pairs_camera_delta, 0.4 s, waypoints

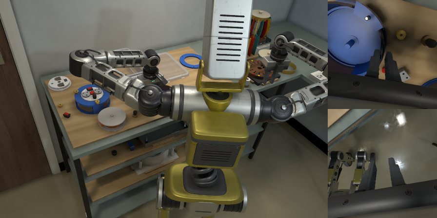R 484 -131 1280, -7 74 66, 98 -9 20, 26. L -67 -57 1294, -7 74 66, -86 29 -42, 12. Base. Camera 1705, 7 -74 -66

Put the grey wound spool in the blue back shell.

R: position x=+0 y=+0 z=+0 | L: position x=+2 y=-22 z=-20 rotation rx=+0.1 ry=+0.0 rz=+0.0 | base forward=+0 left=+0 turn_left=+0.0
